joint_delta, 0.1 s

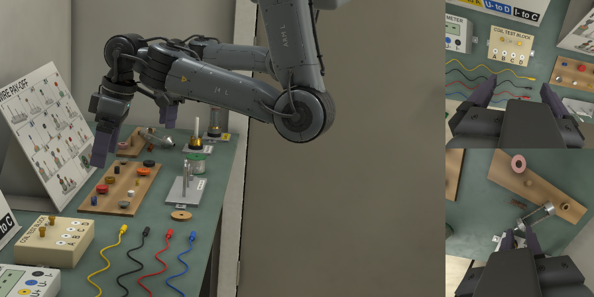R joints 3 9 19 86 -30 -83 -38, 448 -413 87, 10 -11 -99, 75 -64 14, 27. L joints -25 6 -2 130 3 -94 16, 323 261 196, 19 5 -98, 25 -97 0, 94. Torso joints 561. Base. Camera -297 1542 641, 27 -92 -29, -95 -30 6

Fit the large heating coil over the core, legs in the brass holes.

R556517493418398502383500 L500500500500500500500500
